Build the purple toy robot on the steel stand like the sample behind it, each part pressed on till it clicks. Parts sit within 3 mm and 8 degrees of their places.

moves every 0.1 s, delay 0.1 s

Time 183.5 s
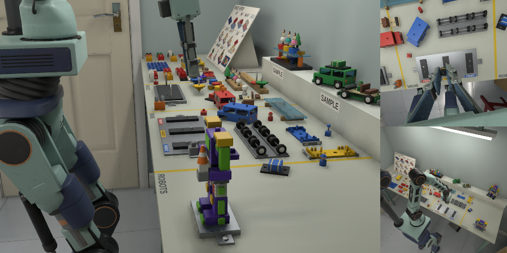C518 R497545498514599504525501403014e436407515

R499496434499503500500e510506481
R499495435499504500500e511507481
R499495436499504500500e512509478
R499495434499503500500
R499496435500503500500
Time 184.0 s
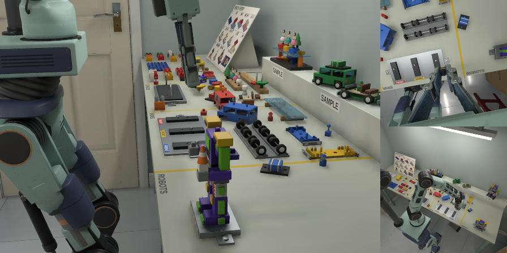C518 R497542462514599504519501402014e441410504

R499495434499503500500
R499495435499503500500
R499496436
R500497436499501499500
R500505441499501499500
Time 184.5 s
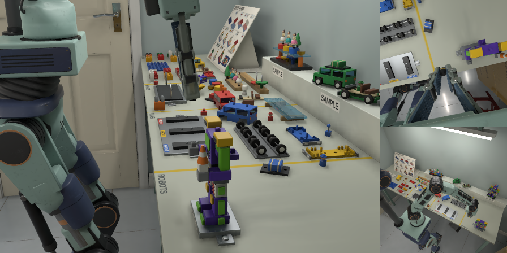C518 R497540426514599503515501401014e448419487

R499516453
R500523471
R501524490
R501518500
hold
